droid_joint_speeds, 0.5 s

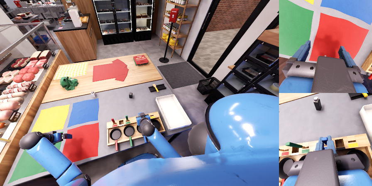R joints -23 -26 132 -25 -62 33, 425 -162 127, 76 -9 -64, -12 -99 -1, 15. L joints 32 6 114 8 -107 -29, 451 412 118, 26 0 -97, 0 -100 0, 94. Torso joints 699. Base. Camera 102 -28 820, 60 -23 -77, -36 -93 0

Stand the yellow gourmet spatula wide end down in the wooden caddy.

[0.00, 0.00, 0.00, 0.00, 0.00, 0.00, 0.65, 0.00, 0.00, 0.00, 0.00, 0.00, 0.00, 0.00, 0.000, 0.000, 0.000, 0.000]
